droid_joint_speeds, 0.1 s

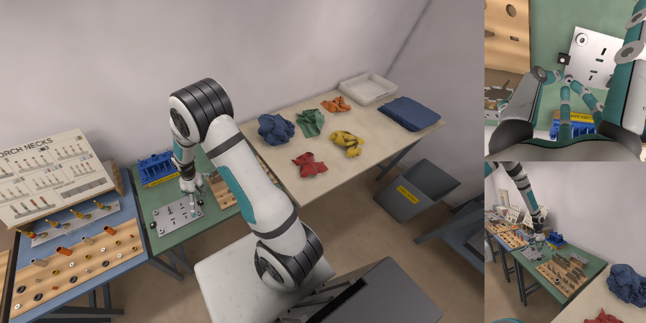R joints -15 42 112 1 26 -36, 523 126 897, -1 1 -100, 65 76 0, 18, tips 0 -17 147, 113 -36 129, 10 14 146, -10 14 147, -112 -36 130. Torso joints 793. Base. Camera 9 152 1733, 54 -30 -79, -48 -88 0

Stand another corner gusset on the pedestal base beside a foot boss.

[0.28, -0.07, 0.17, -0.04, -0.08, 0.48, 0.88, 0.000, 0.000, 0.000, 0.000, 0.000, 0.000, 0.000, 0.000, 0.000, 0.000, 0.000, 0.000, 0.000, 0.000, 0.000, 0.000, 0.000, 0.000, 0.00]
